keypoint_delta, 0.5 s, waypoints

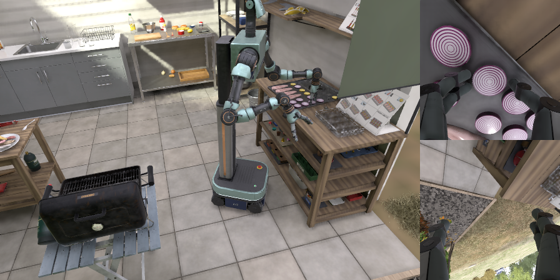R 496 909 1317, 55 82 -17, 68 -32 66, 126, tips 0 -75 146, 12 74 147, -12 74 147. L 761 1050 1928, 0 100 1, -53 1 -85, 60, tips 0 39 145, 12 -38 146, -12 -38 146. Base. Camera 1870, -3 58 81, 100 6 0

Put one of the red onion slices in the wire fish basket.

R501500500500500500500501500t500500500i500500500m500500500 L500504500507500511492500488t500493500i500508500m500508500 B500500500
